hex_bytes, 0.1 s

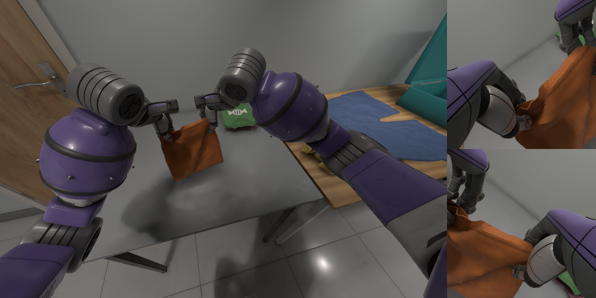R -45 294 364, -9 100 1, -45 -5 89, 5, tips 15 38 123, 21 58 124, 4 60 125, -12 55 122. L -159 295 326, 7 100 6, 18 5 -98, 5, tips 16 -39 123, 21 -59 125, 5 -59 125, -13 -55 122. Base. Head -11 47. Camera 1284, 0 73 68, 100 0 0

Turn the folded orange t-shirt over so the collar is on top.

7F37F47C27CE7F4818FFF8008008008008008008008008008008008008197FB7C88317EC810FFF800800800800800800800800800800800800800800800800800
